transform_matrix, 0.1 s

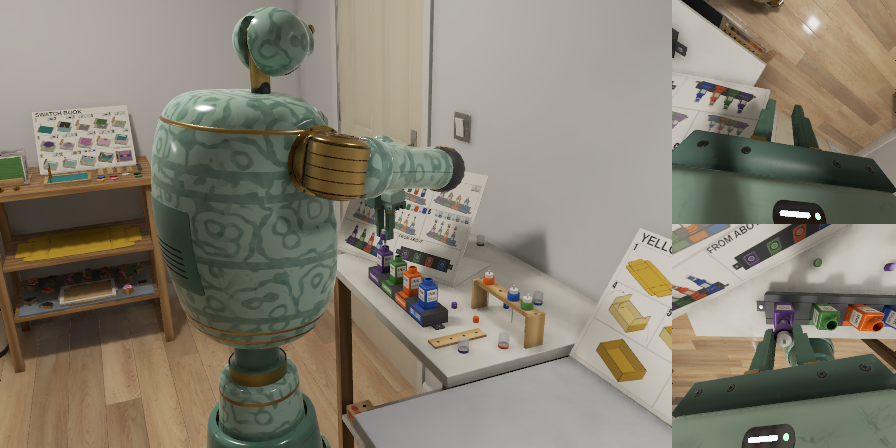R 434 83 136, 0 -2 -100, 1 -100 2, 25. L 420 379 177, 0 -1 -100, -14 99 -1, 24. Base. Camera -541 -1064 691, 55 77 -33, 81 -59 -3
right matrix: 1.000 0.007 0.000 0.434 0.007 -1.000 -0.021 0.083 0.000 0.021 -1.000 0.136; gripper: 0.025
left matrix: -0.990 -0.143 -0.001 0.420 -0.143 0.990 -0.012 0.379 0.003 -0.012 -1.000 0.177; gripper: 0.024
base: 0.000 0.000 0.000

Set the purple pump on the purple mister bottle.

right matrix: 1.000 0.007 0.001 0.434 0.007 -1.000 -0.020 0.082 0.001 0.020 -1.000 0.133; gripper: 0.015
